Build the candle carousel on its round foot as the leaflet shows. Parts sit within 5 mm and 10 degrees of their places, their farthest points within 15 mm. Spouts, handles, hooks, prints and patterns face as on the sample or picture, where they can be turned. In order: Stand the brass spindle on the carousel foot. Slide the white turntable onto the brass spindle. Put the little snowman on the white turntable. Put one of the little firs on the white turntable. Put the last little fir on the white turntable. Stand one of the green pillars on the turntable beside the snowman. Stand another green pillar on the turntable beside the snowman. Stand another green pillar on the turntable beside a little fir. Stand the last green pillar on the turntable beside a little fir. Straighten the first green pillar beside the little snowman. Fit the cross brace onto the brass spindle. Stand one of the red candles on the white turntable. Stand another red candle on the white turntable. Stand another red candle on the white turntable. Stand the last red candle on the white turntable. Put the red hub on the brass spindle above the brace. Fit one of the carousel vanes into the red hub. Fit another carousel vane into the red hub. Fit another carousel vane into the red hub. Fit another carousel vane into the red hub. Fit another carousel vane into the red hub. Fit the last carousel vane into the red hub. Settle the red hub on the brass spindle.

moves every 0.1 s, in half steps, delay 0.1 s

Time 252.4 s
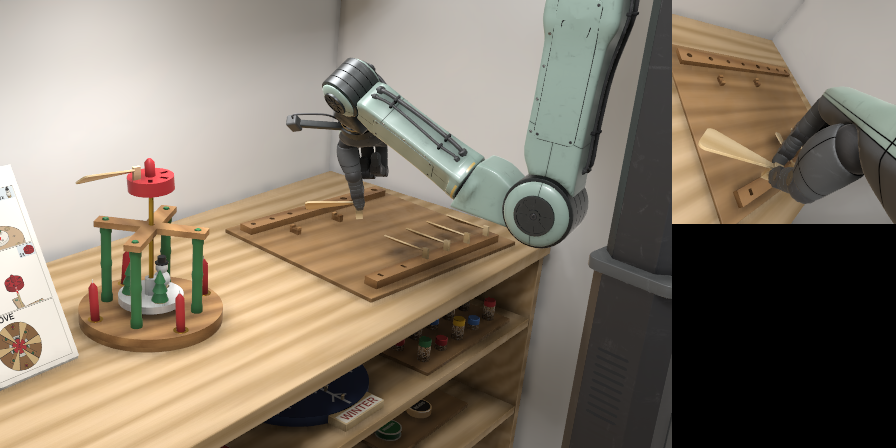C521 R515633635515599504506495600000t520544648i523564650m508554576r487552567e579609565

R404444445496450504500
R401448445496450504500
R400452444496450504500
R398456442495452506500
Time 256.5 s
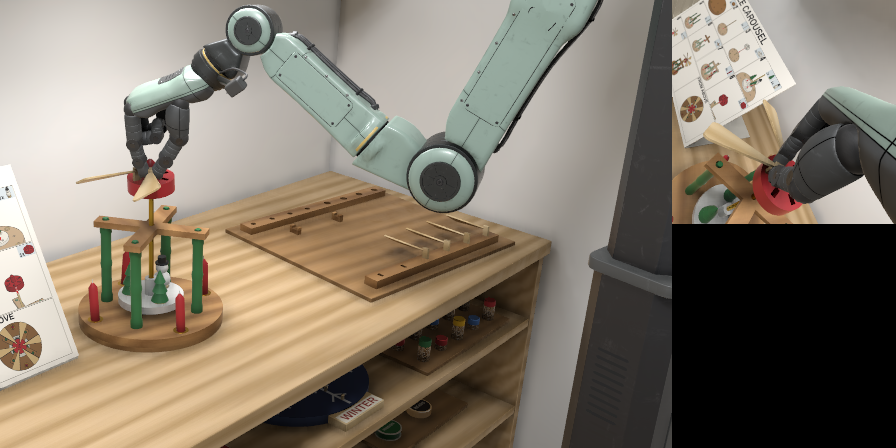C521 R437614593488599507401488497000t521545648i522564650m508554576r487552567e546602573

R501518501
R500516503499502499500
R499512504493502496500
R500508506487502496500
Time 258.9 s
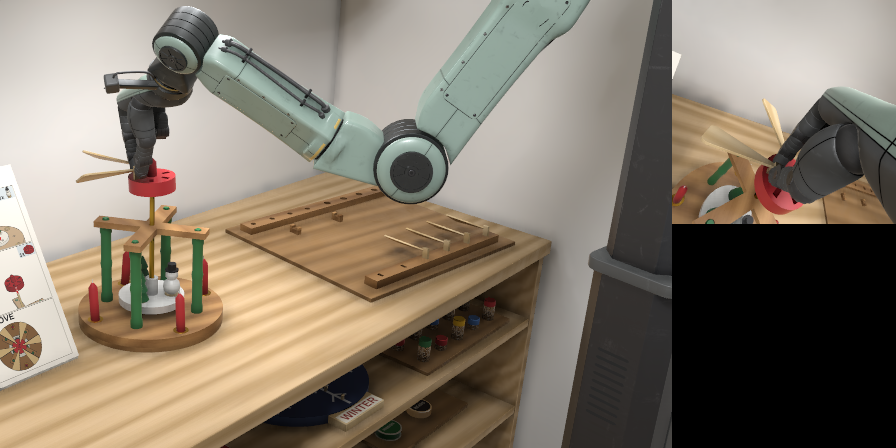C521 R433614596496599510452490587000t520545648i522564650m508554576r487552567e532596564

Rt500499500i500501500
R500500500
Rt501500500i500500499
Rt501499500i500501500
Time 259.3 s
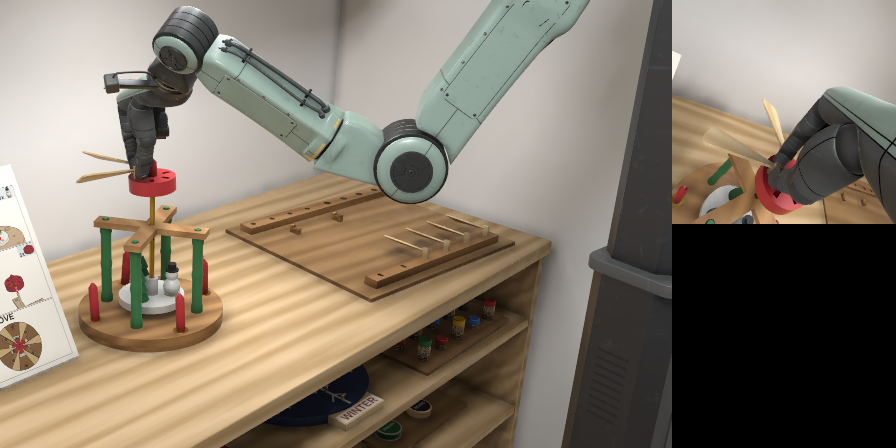C521 R433614596496599510452490587000t520543648i522566650m508554576r487552567e532596564

Rt501498500i500502500
hold
hold
R499500499t500501500
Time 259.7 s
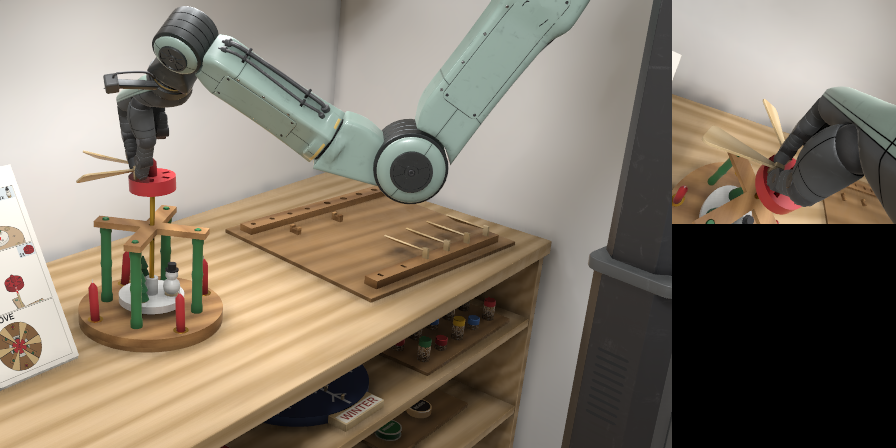C521 R433614596496599510452490587000t520541648i522567650m508554576r487552567e532596564

R499496499t500502500
R499486499
R500474500
R500462500
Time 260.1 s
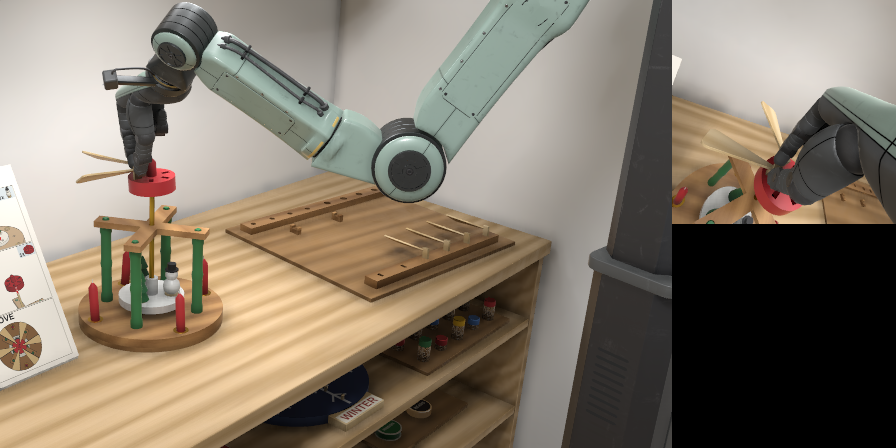C521 R432611595496599510452489587000t521543648i522567650m508554576r487552567e530595564

R501466501t499500500i499503500m500499506r500498505
R500484500t499499500m500499505r500497508
Rm500499509r500497508
R500500500r500499506
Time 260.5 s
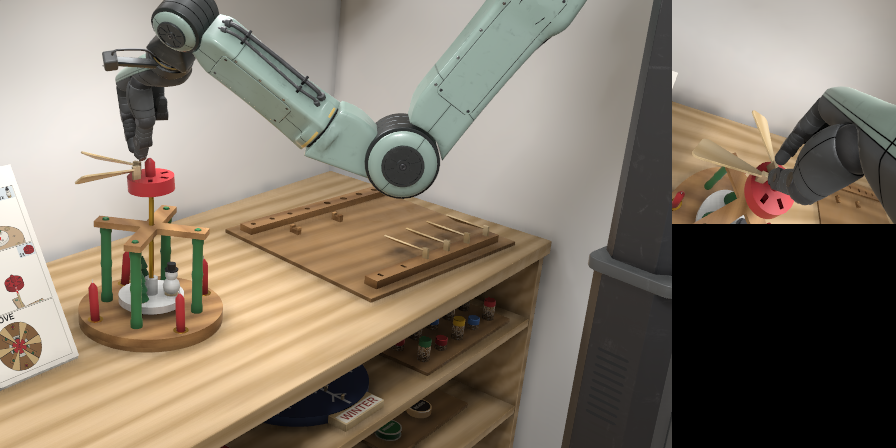C521 R432607595496599510452490587000t520542648i521570650m508552582r487549575e529594564

Rm500501505r500500504
R506496503501504501500t500496501i500504500m500500503r500500503
R516488506502508504500t500492501i499508500m500500503
R536492517503518506500t500490500i499510500
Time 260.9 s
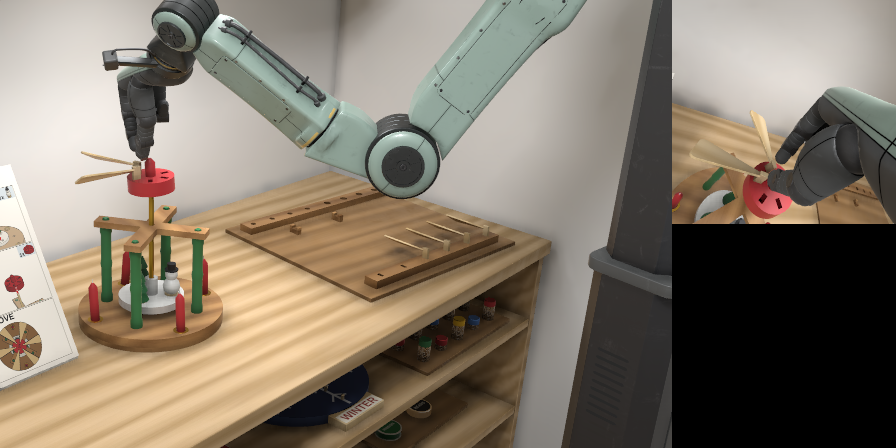C521 R434605596495599510455488588005t520539649i521574650m508552588r487548579e529595564

R560508533504530504500m500500502
R581528544506536503500
R597540554504536501500t500499500
R605546557503532500500
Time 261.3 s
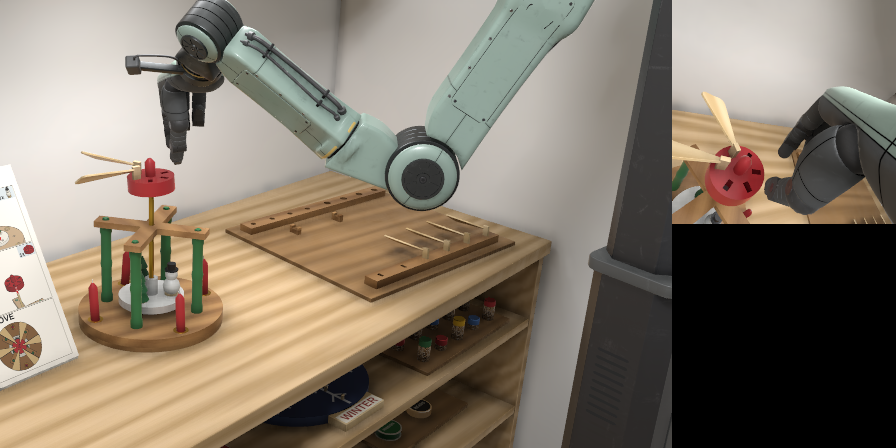C521 R451610605495599515478484596016t520532648i520581650m508552590r487548579e540600565

R606548559503530497500
R606550559501528496500
R605552560501526496500
R605552560501526496500
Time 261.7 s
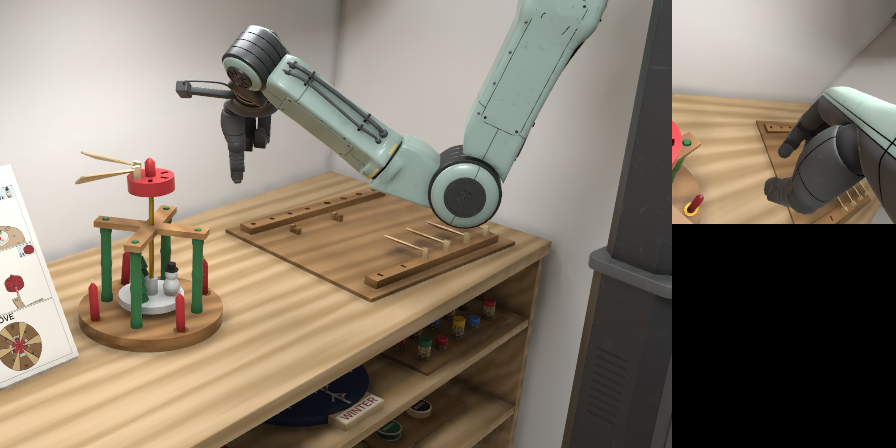C521 R475621619499599516499484599016t520532648i520581650m508552590r487548579e556606567

R603550559503526497500
R603550559501526496500
R605550557501526496500
R603552559501526496500
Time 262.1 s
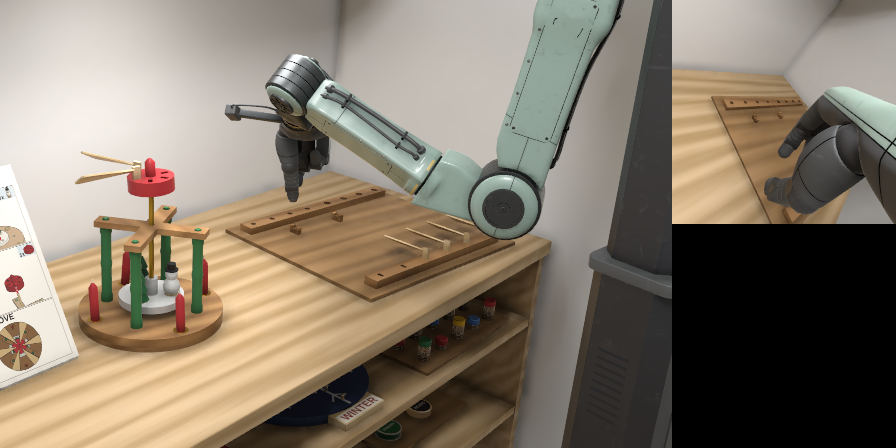C521 R498632632505599516518483597016t520532648i520581650m508552590r487548579e571608567

R605552560501526496500
R605552560501526496500
R603552559501526496500
R603552559501528496500
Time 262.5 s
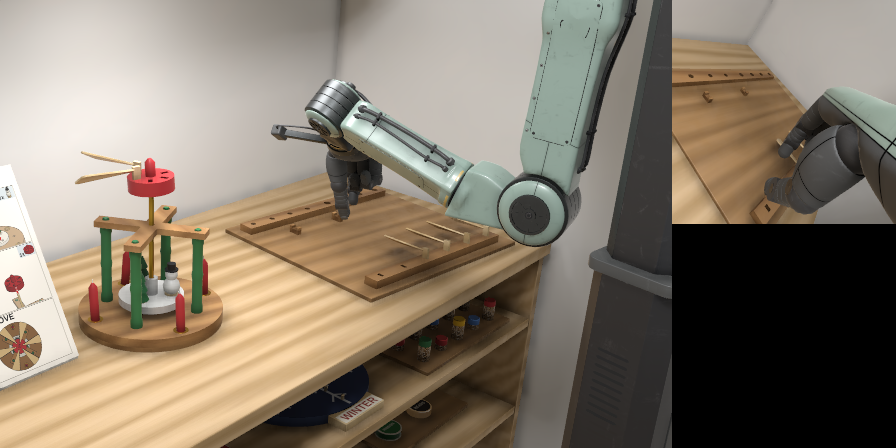C521 R521644645510598514537483591016t520532648i520581650m508552590r487548579e581609564

R603552559501530496500
R603552559500534497500
R602552560500538497500
R587544553500542497500
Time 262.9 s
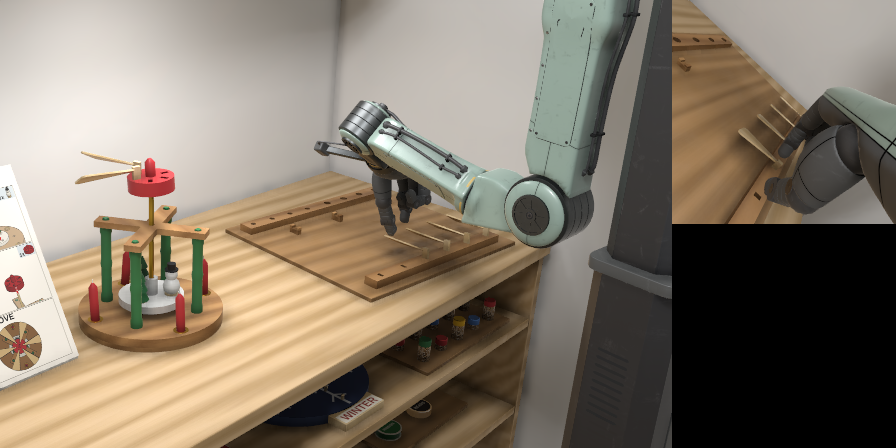C521 R545655658515598510559483579016t520532648i520581650m508552590r487548579e581609564

R563530538500544500500
R538520524501538501500
R516516512501526501500
R504512504501514501500
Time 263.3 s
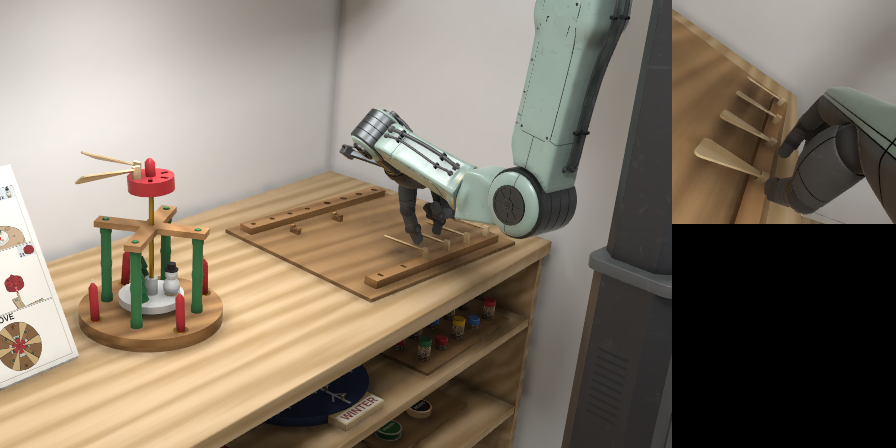C521 R555661664515599506578484560016t520532648i520581650m508552590r487548579e576609570

R501504501
hold
hold
R500508500t500501500i500498500
R501516499t500505500i500495500
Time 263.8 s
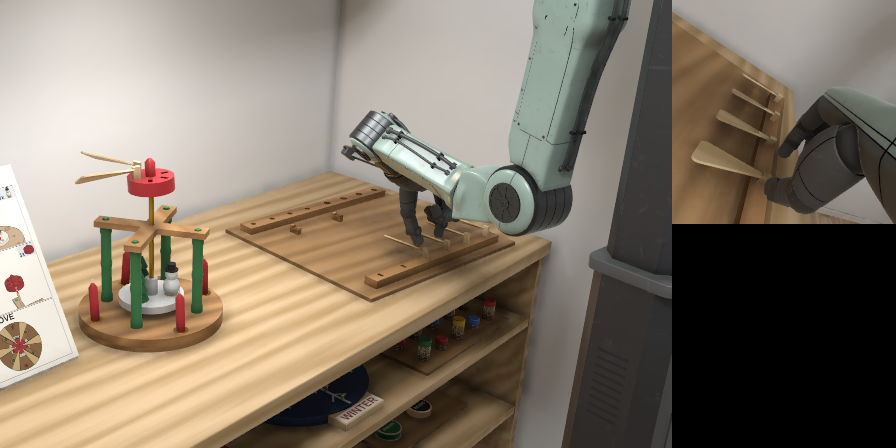C521 R555661664515599506580484558016t520532648i520581650m508552590r487548579e576609571

R501522499i500495500
R501526499t500504500i501495500
R501522499t500503500i501495500
R500516500t500503500i501495500
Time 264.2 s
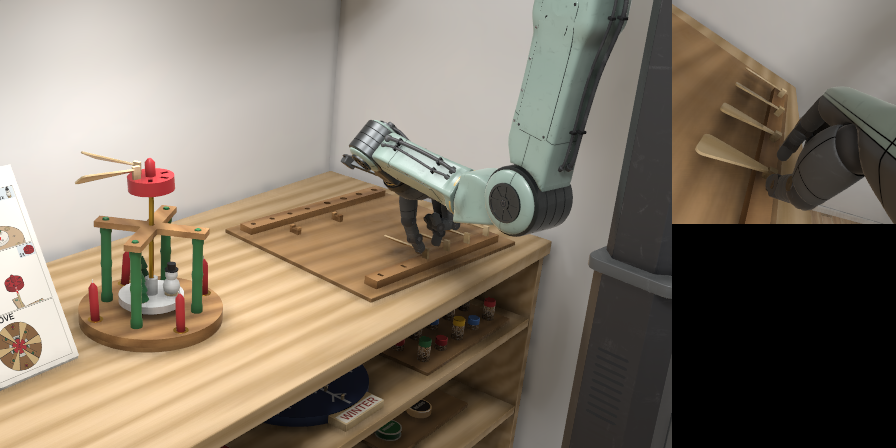C521 R555667663515599506580484558008t520537648i521575650m508552590r487548579e576609571

R500508500t499504500i500495500
Rt499504500i500495500
Rt500504500i500495500
Rt501504500i501494500
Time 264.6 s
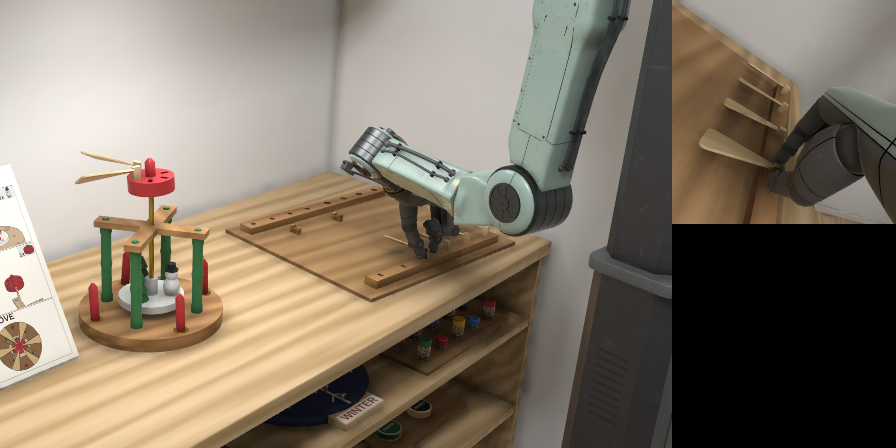C521 R555668663515599506580484558000t519541649i522569650m508552590r487548579e576609571

Rt500504500i501494500
Rt500499500
Rt501506498i501493497m500500499r500500499
R500498500t502512496i502488495m500499496r500500497
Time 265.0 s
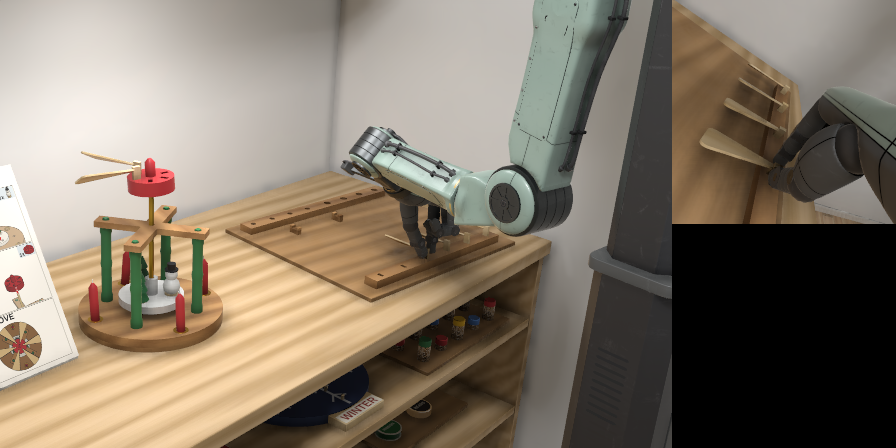C521 R555668663515599506580484558000t519542649i522564651m508552590r487548579e576609571

R500490500t502518494i502485493r500500496
R500480500m500500496
R500468500i503485494m500500496r500500497
R500462500m500500496r500500497
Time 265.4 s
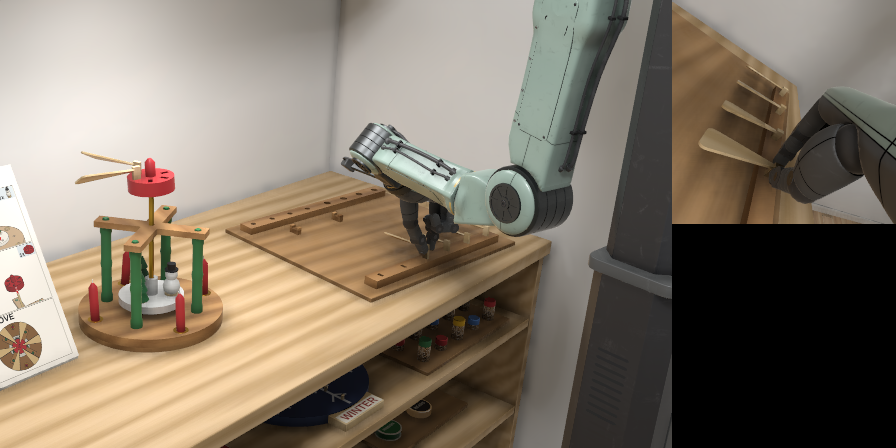C521 R555665663515599506580484558000t519544648i522564650m508552585r487548575e576609570

R501476501m500500496r500500497
R500492500m500500496r500501497
R500500500
Rm500500497r500501497
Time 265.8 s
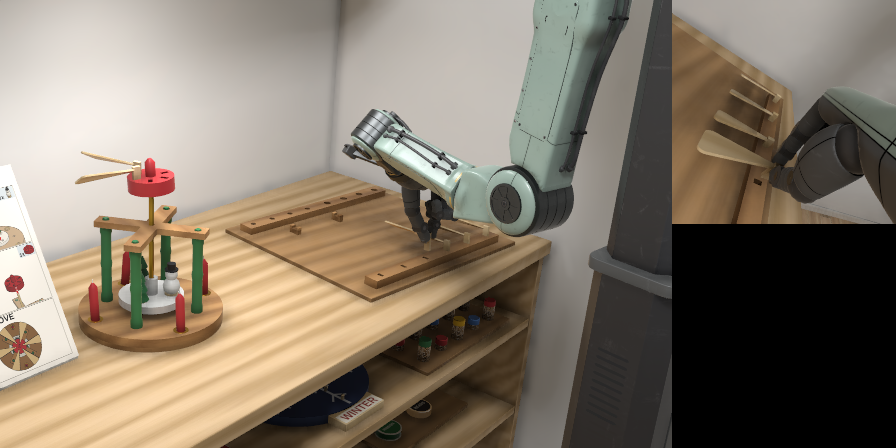C521 R555661663515599506580484558000t519545648i523564650m508552580r487549571e576609570

hold
R497494500494494500500t503515495m500501498r500501498
R497488500490484499500
R494486500486470501500m500502499r500502499
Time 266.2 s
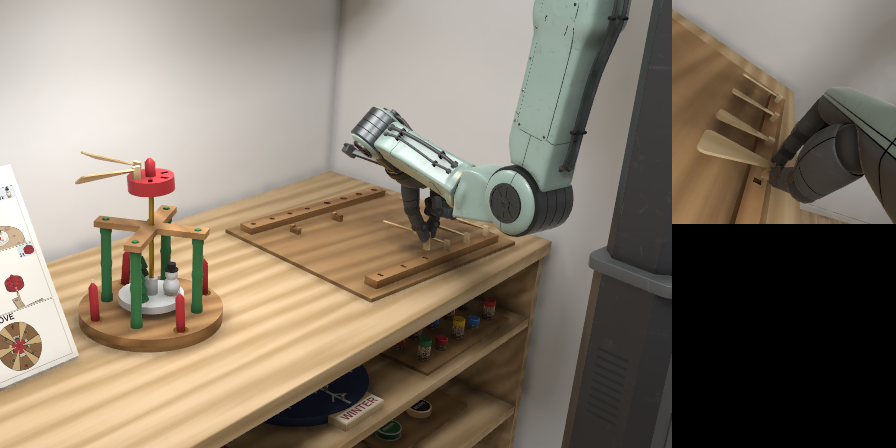C521 R555659663515599503576486563000t520545648i523564650m508553577r487550569e577609570

R490486496483460501500
R480482490483452501500
R467478480484448499500
R449468470487446499500
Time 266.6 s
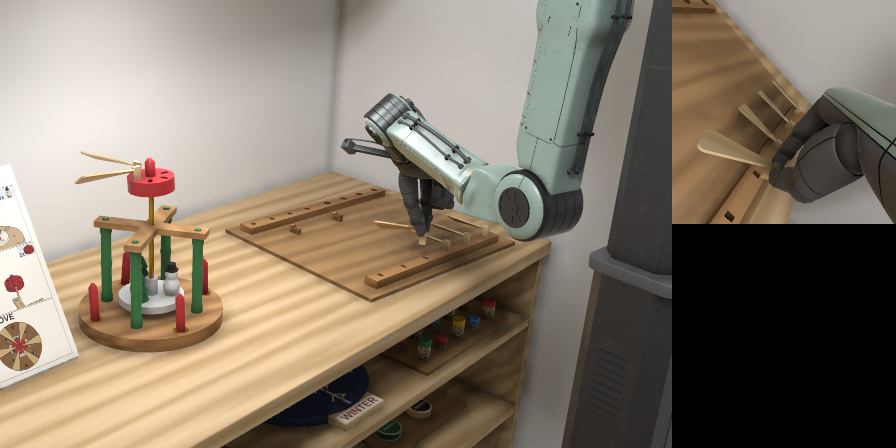C521 R550655661516599495549496587000t520545648i523564650m508554576r487552568e580609566

R430460458489446501500
R414456446492448500500
R404452439493450502500
R401450437494454503500
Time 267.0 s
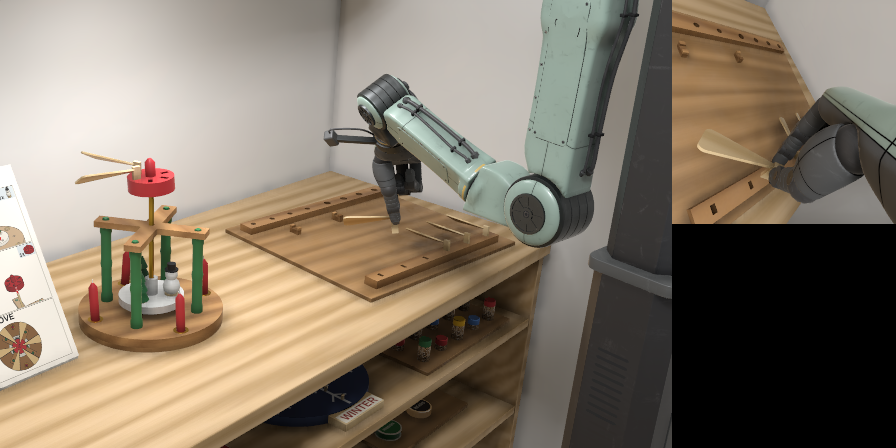C521 R532645650518598496510502599000t520545648i523564650m508554576r487552568e582609563

R399450435494458503500
R397450435496460504500
R397450435496462504500
R398450434496462504500
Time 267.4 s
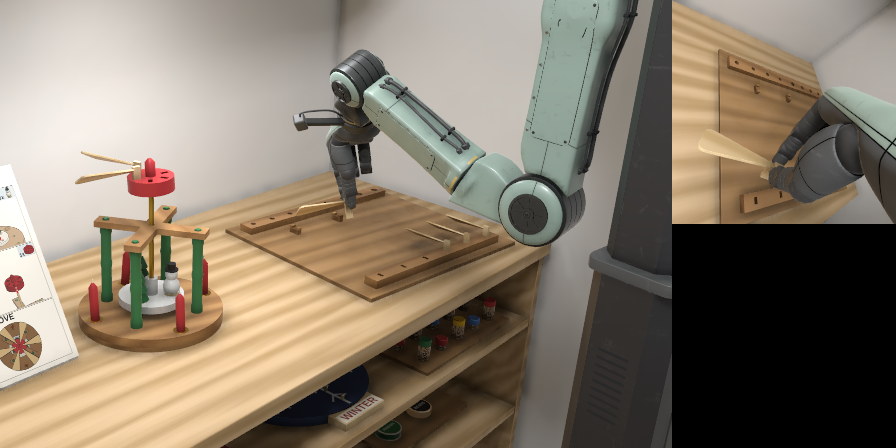C521 R510634635518598500479504598000t520545648i523564650m508554576r487552568e578609565

R398450434496464504500
R397450435496464504500t504516495m500500499
R397452435496464504500
R395452434496462504500
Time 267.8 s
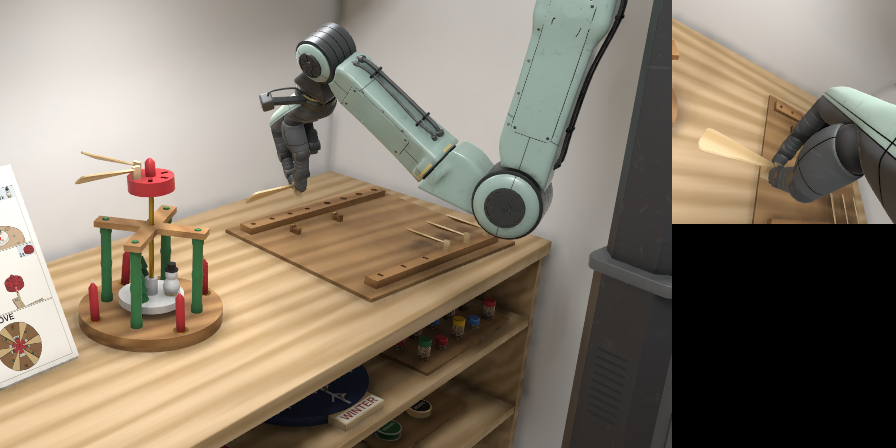C521 R487623621515599504452504588000t520545648i523564650m508554576r487552568e566608569

R397452435495462506500
R397454435495460506500
R397454435496458507500
R397456438495454509500
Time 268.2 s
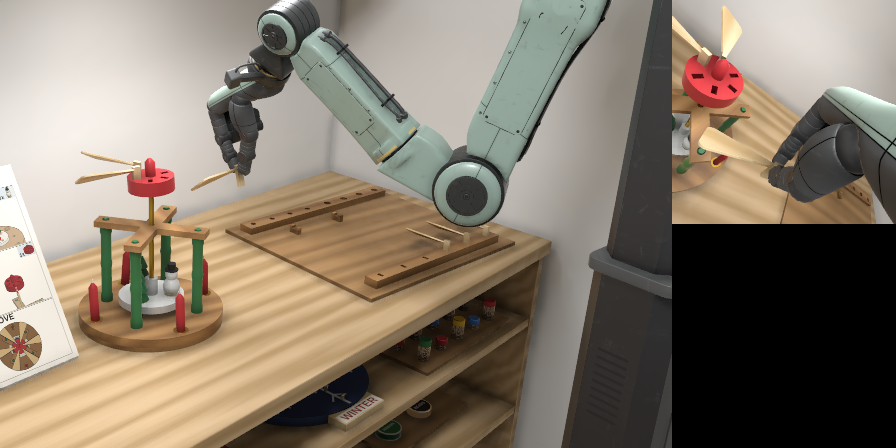C521 R464613606510599506427504568000t520545648i523564650m508554575r487552568e551604570

R398460442495450509500
R411470452495448512500
R428480464495446514500
R448492477494448516500
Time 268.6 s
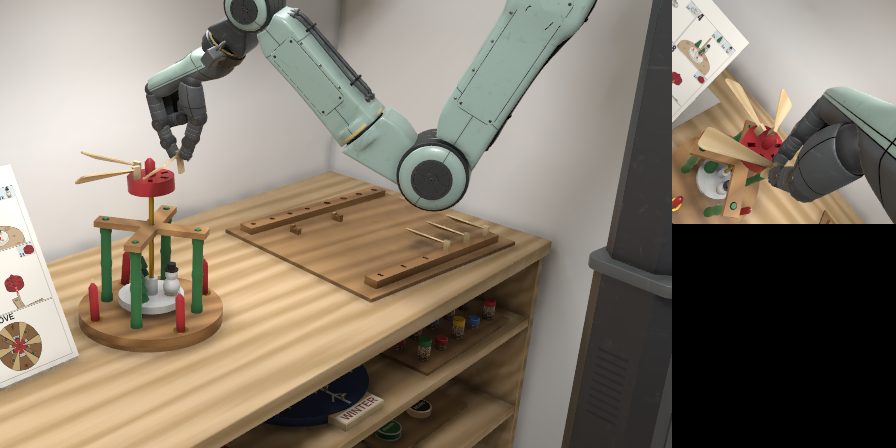C521 R444606595501600506406499534000t520545648i523564650m508554575r487552568e541600572

R464504489494454516500
R477512495495468514500
R486516498495480512500
R494510500496490507500
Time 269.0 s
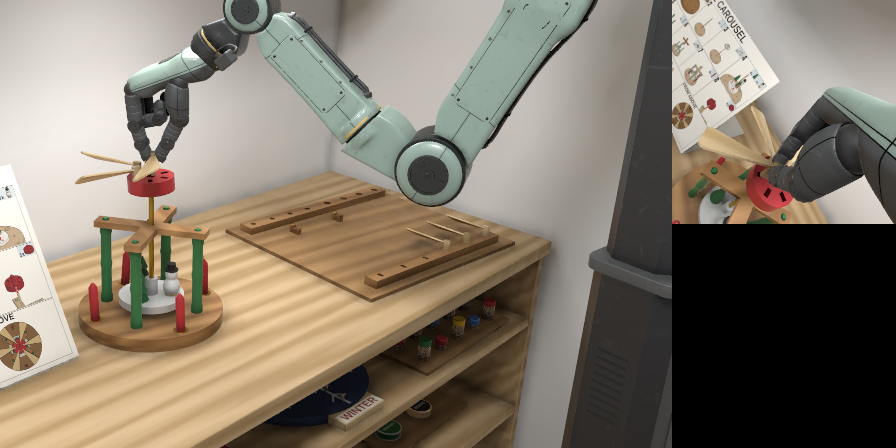C521 R438608593491600501401491508000t520545648i523564650m508554575r487552568e542600575

hold
R500502500
hold
hold
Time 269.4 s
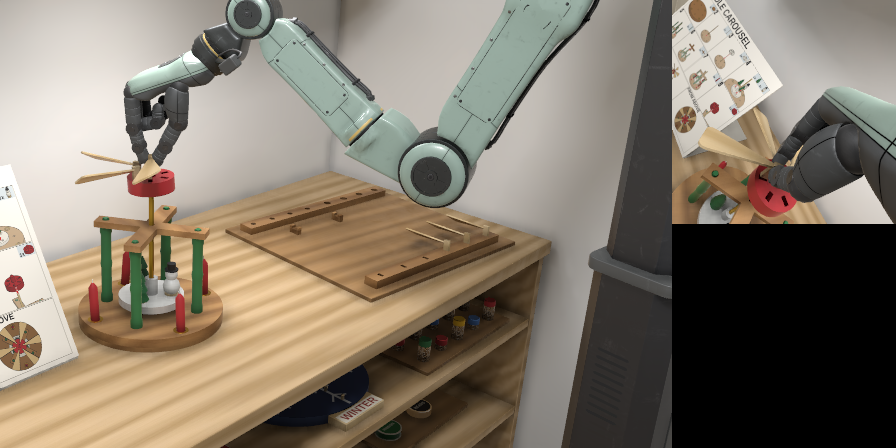C521 R437609593489599500401489507000t520545648i523564650m508554575r487552568e543601575

hold
R496502499507496493500
R493504496512492487500
R494504497508494491500
R497502497503498497500
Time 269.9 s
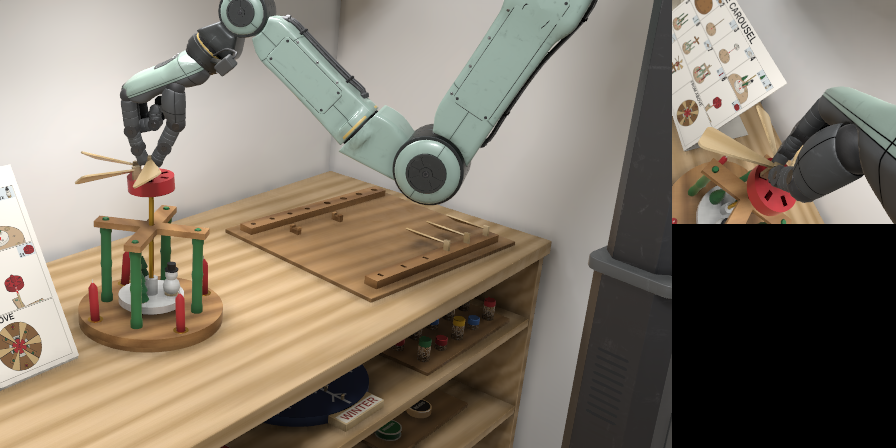C521 R437609593495600505400495503000t520545648i523564650m508554575r487552568e540599575

R501504501
R501506501
R501506501
hold
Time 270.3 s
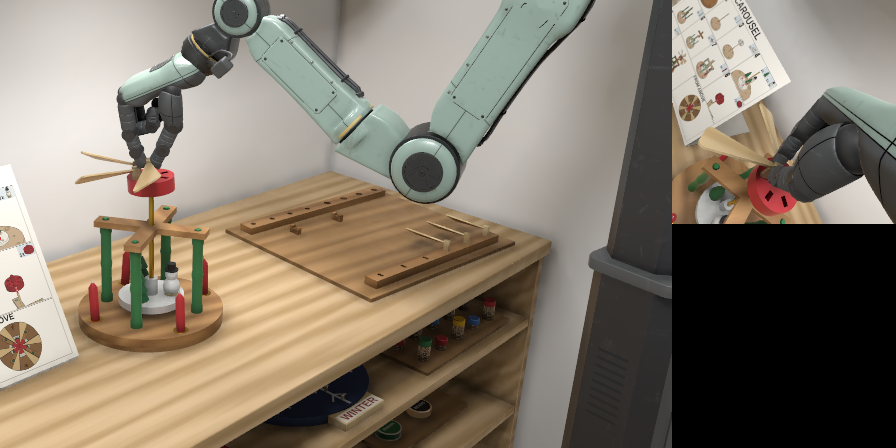C521 R437610593495600506400495502000t520545648i523564650m508554575r487552568e540599575

hold
R500502500
hold
hold
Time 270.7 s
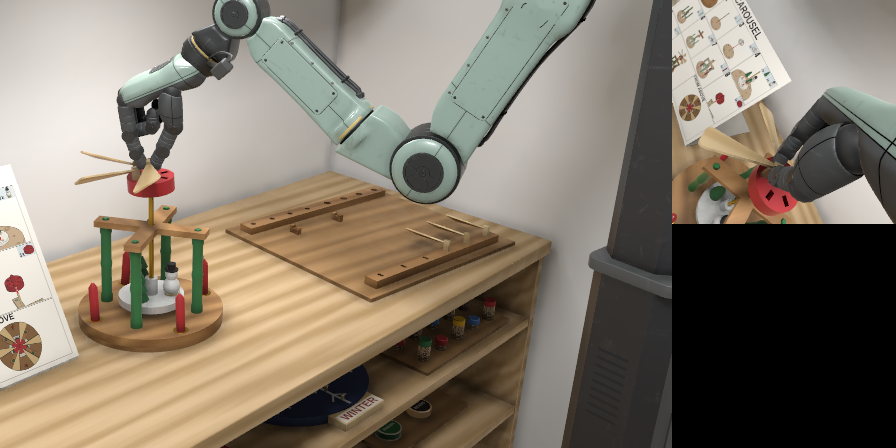C521 R437610593495600506400495502000t520545648i523564650m508554575r487552568e540599575

R504506498502500507500t505519493i502482493
R507512498505498513500t505524490i503477489
R507516498505498510500t506525490i504476489
R503518500t505525490i504475489
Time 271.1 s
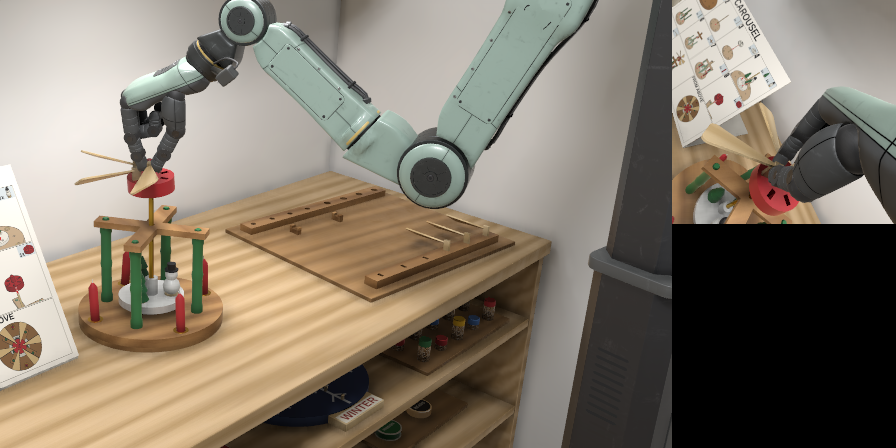C521 R437612593490599508401490501000t521546648i523564650m508554575r487552568e545602573

R499522501
R497524503
R499522501
R501518501
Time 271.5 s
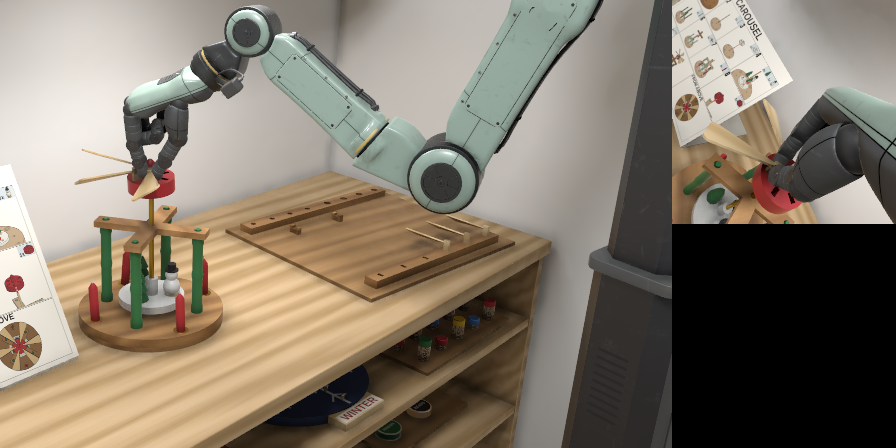C521 R437614593489599508401488501000t521546648i523564650m508554575r487552568e546602573

hold
R500516503499500499500
R499512504493500496500
R499508504488502495500
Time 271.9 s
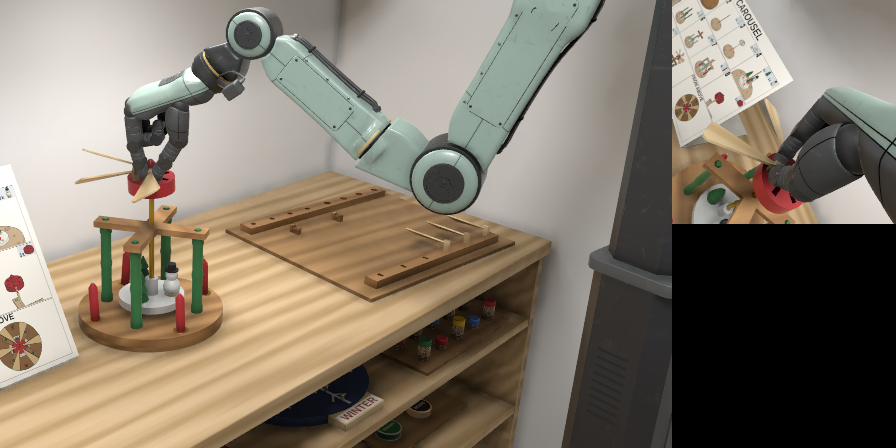C521 R438614593488599507401488501000t521546648i523564650m508554575r487552568e546602573

R497508503491512498500
R496508502496524499500
R494508500499536499500
R492508500501546499500
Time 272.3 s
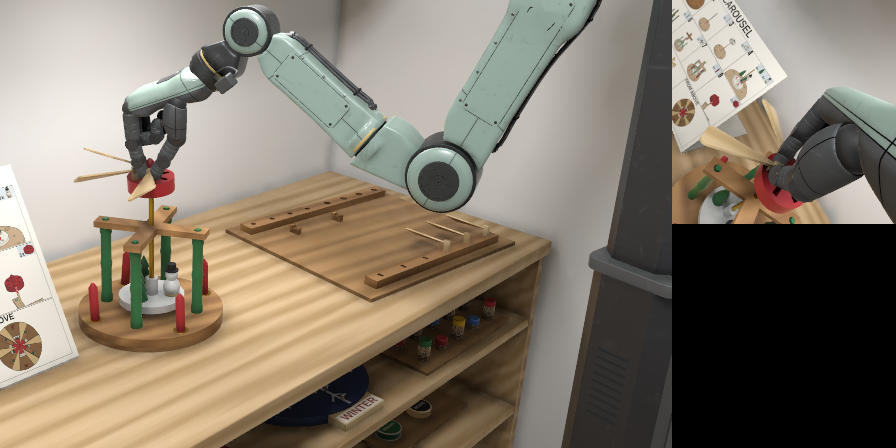C521 R437614593490599503402490515000t520546648i523564650m508554575r487552568e545602572

R489508501501554499500
R487508502500560500500
R489508503500564500500
R490508505501564499500
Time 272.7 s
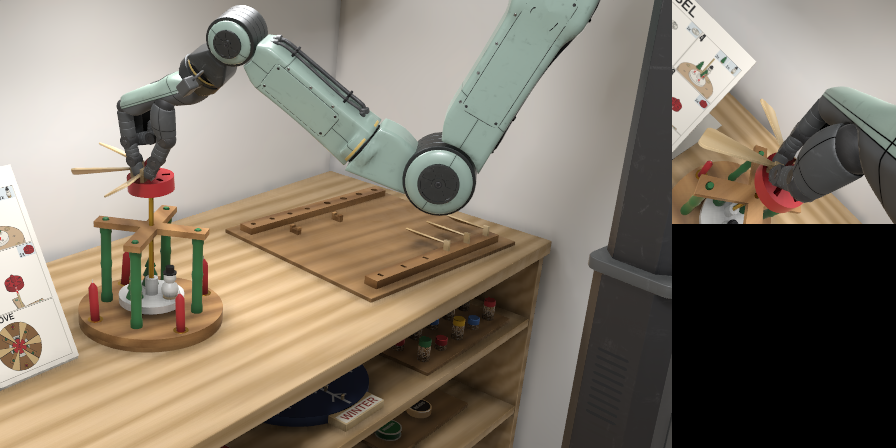C521 R435614594492599506417490554000t520546648i523564650m508554575r487552568e541600568

R492508506501558499500
R492508506501552499500
R493508505501542499500
R496506504500530497500
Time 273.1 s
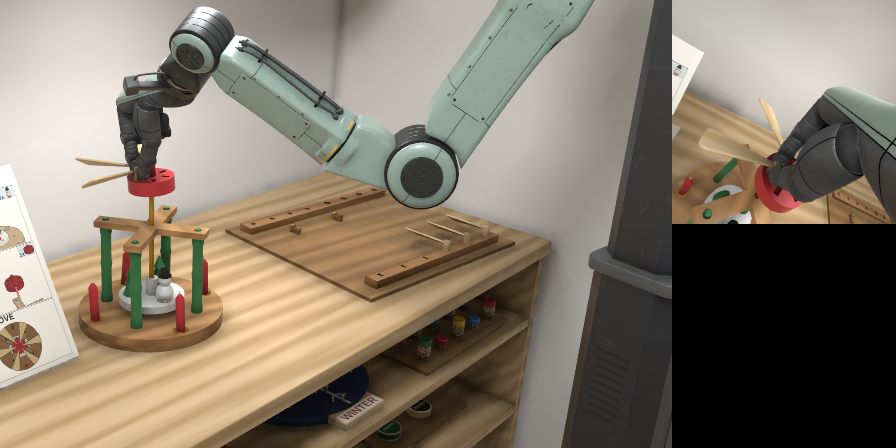C521 R433614595495599509446490583000t520546648i523564650m508554575r487552568e533596564

R499502501500516497500
R500498500
hold
hold
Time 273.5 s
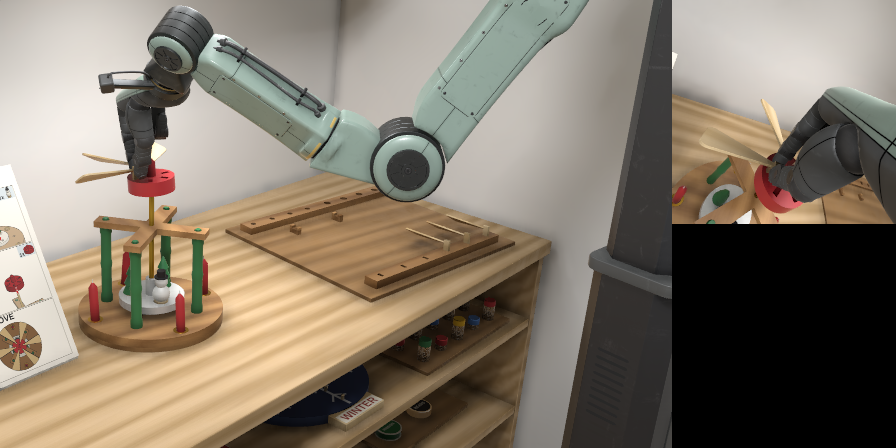C521 R433614595497600510455490589000t520546648i523564650m508554575r487552568e530595564

Rt505519493i503480492
Rt502506498i501493498
Rt499500500i499500500
Rt499499500i499501500
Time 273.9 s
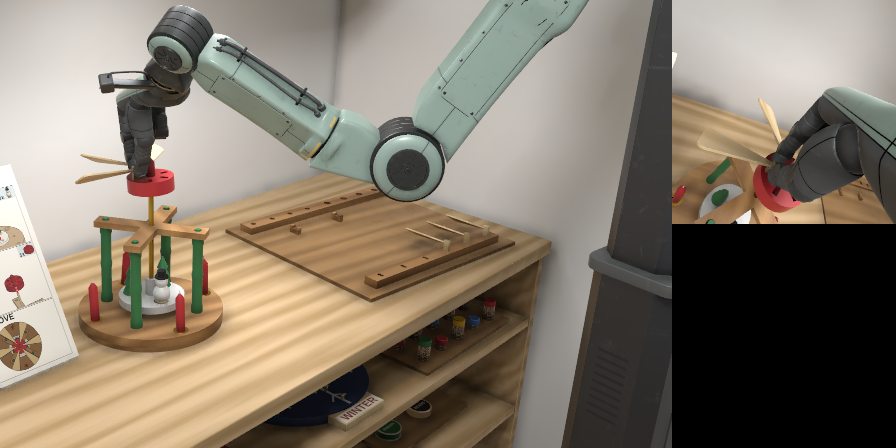C521 R433614595497599510455490589000t521545648i524565651m508554575r487552568e530595564

Ri499501500
Rt500499499
Rt500497499i499502499
Ri500503499
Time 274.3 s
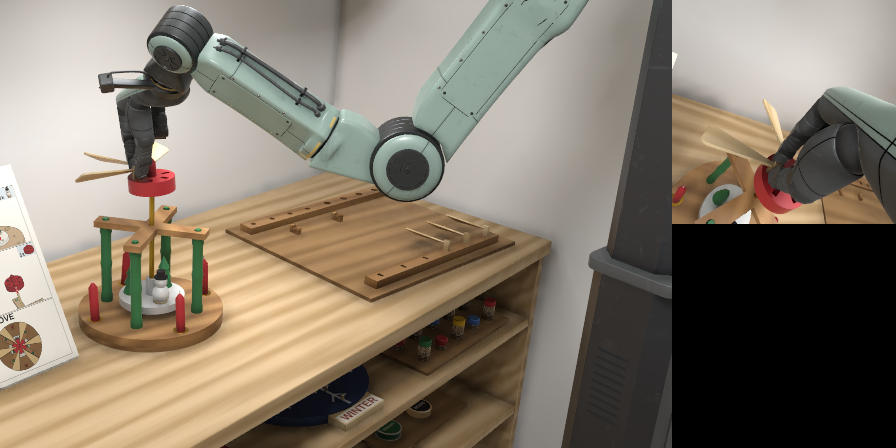C521 R433614595497600510455490589000t520543648i523567651m508554575r487552568e530595564

Ri500503499
Rt501501501m500500501r500500501
Rt500502501m500500502r500499502
hold
